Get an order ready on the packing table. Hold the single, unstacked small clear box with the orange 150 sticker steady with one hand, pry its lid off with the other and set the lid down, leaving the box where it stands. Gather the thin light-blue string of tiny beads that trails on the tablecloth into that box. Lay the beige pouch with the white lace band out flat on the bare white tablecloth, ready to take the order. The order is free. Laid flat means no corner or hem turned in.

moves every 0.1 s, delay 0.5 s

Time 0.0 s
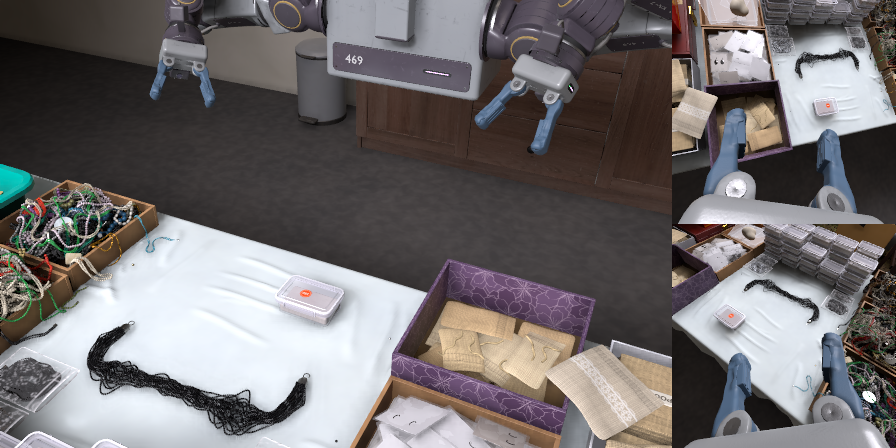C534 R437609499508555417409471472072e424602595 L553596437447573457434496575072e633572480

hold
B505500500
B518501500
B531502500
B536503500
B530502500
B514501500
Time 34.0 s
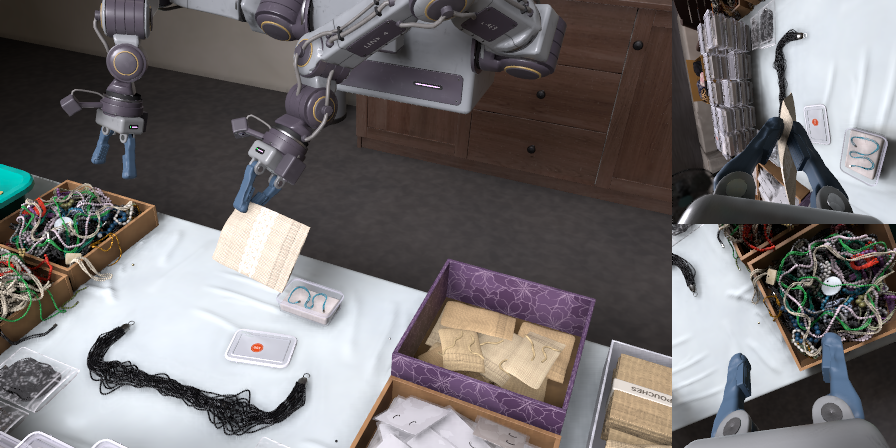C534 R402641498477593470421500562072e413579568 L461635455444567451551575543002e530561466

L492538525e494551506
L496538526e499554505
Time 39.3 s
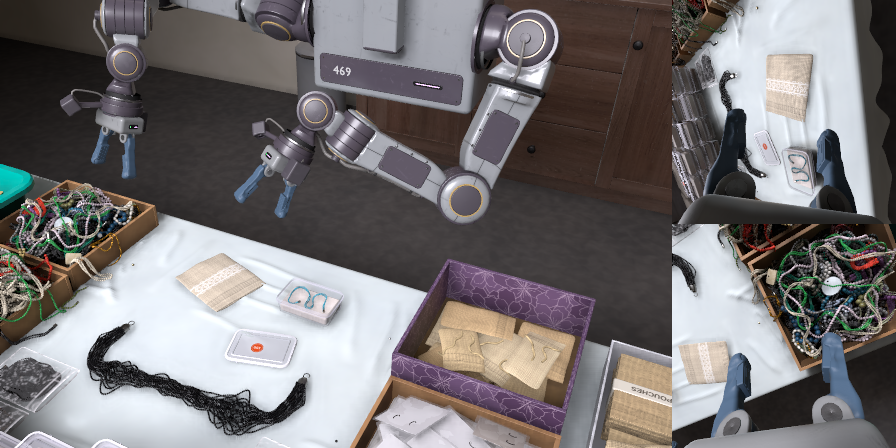C534 R402641498477593470421500562072e413579568 L466650481447579469568562540072e551645483

hold
hold
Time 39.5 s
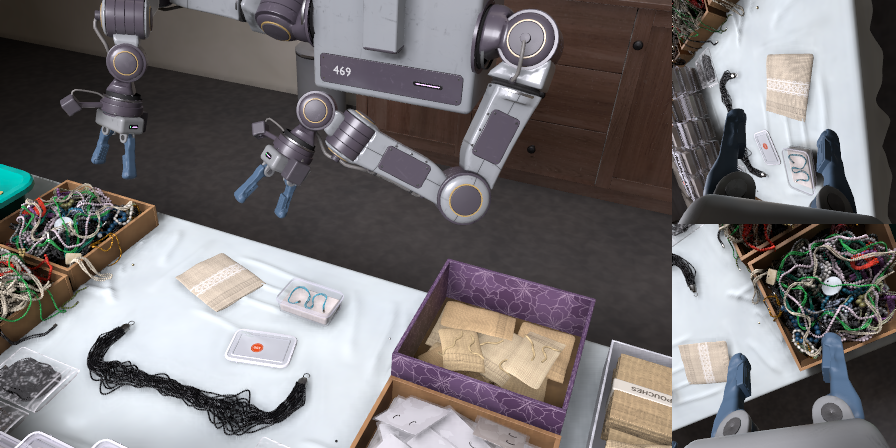C534 R402641498477593470421500562072e413579568 L466650481447579469568562540072e551645483

hold
hold
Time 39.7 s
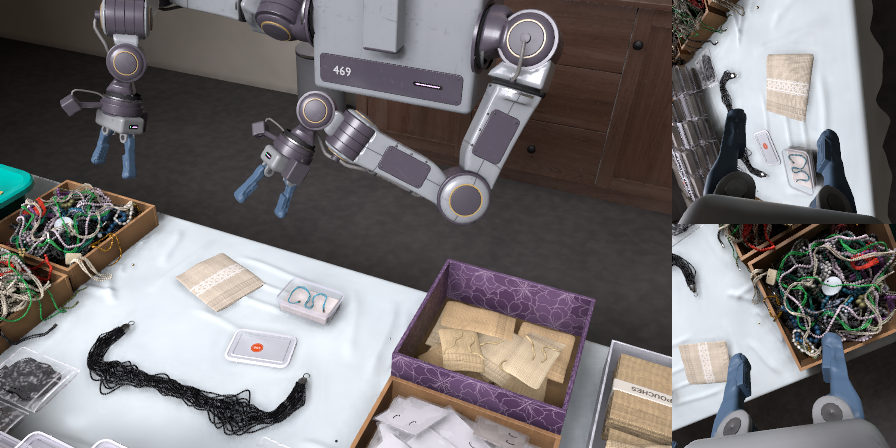C534 R402641498477593470421500562072e413579568 L466650481447579469568562540072e551645483

hold
hold
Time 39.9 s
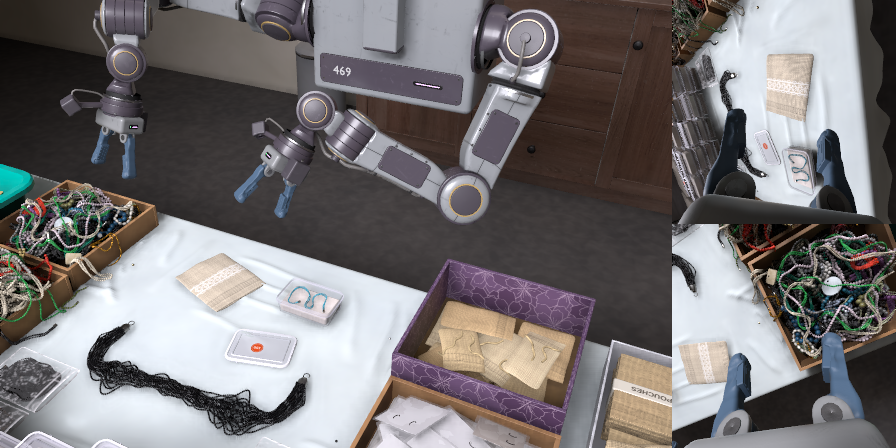C534 R402641498477593470421500562072e413579568 L466650481447579469568562540072e551645483

hold
hold
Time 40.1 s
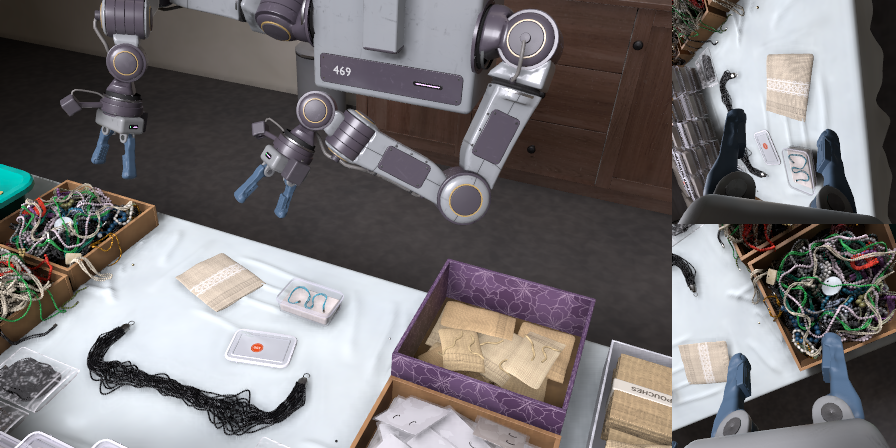C534 R402641498477593470421500562072e413579568 L466650481447579469568562540072e551645483

done
